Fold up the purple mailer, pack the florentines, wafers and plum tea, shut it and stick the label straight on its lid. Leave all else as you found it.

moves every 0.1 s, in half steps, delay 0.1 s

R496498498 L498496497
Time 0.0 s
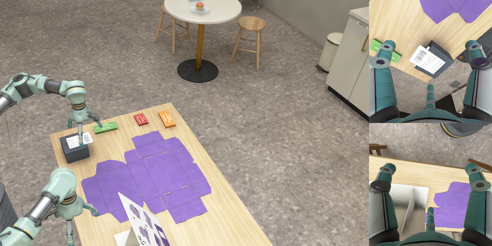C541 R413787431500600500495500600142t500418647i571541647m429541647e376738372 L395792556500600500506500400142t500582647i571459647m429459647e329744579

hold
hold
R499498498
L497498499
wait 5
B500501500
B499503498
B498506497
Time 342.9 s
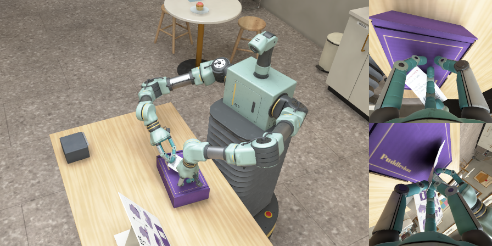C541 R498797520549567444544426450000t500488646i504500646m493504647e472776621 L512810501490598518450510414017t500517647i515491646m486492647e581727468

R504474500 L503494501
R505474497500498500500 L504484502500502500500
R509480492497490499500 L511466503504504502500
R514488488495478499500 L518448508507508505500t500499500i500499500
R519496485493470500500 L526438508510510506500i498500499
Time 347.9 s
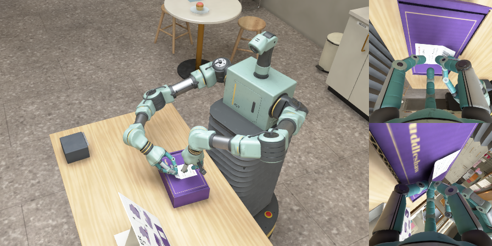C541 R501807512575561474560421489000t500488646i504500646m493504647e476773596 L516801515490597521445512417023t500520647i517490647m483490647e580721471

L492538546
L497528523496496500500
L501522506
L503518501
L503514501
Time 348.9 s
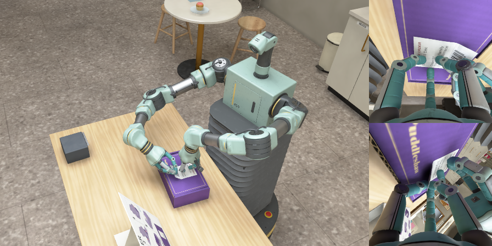C541 R501807512575561474561421489000t500488646i504499646m494504646e476773596 L514810521490598518448510415023t500520647i516491646m483490647e574724474

hold
hold
R503496501t500502499i496499498m504498498
R503494501t500499500i499500500m501500500 Li502499501
R502492499t500498500i501501500m499501500
R500492500t500497500i502502500m498501500
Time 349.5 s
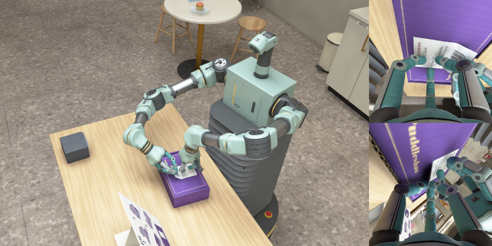C541 R501807512575561474561421489002t500486646i505499646m493504647e476773596 L514810521490598517448510415023t500520646i516490646m483490647e574724474

R499492498t500497500i503502500m497502500 Li502499502
R497492499t500494499i510507500m492505499 Li503499502
R493494500t500493499i510508500
R488494500t500494499m494503500
R481496499i504504501 Li504498502
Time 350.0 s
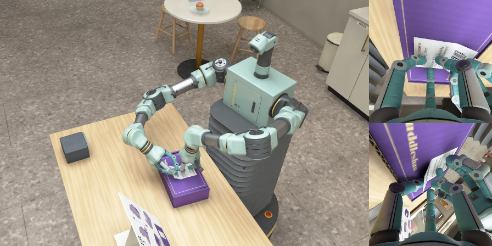C541 R501806512575561474560421489021t500476647i514506646m486509646e477772595 L514810521489598517448510415022t500519646i515491646m483490647e574724474

R476496498i502502501
R473496497 Li505497503
R471494498t500501500 Lt500501501i506497503
R478494499t500502500 L505506501i506496503
R486494499i500501500 Li507496503
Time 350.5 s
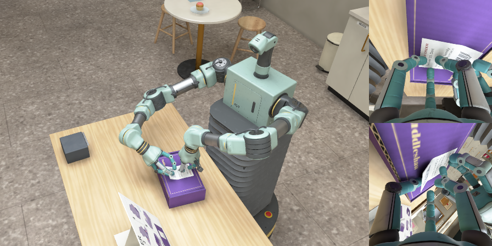C541 R497806511575561475560421489026t500474647i516509647m484509647e477770592 L514810521489598517448509415021t500520646i515492646m483490647e574724474

Rt500503499 Lt500501501i507496503
Li508496503
Rt500503499 Li508495503
R498496501500500504500t500503499 Li509495503
R501494502501500518500 Lt500502500
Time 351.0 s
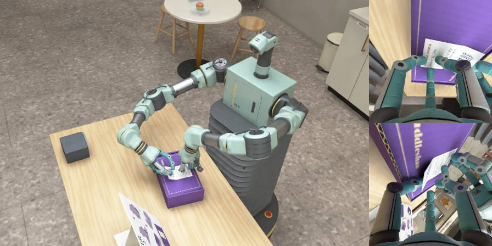C541 R495806511575561475560421489025t500476647i516510647m484509647e477769592 L514809521489598517448509415022t500519647i515491646m483490647e574724474

R505494501502500531500 Li509495503
R507494500503500542500t500502499 Li509495503
R509494499504500546500e491472505 Lt500502501i510495504
R509494499505500548500e495474499
R506496499505500548500e496470493
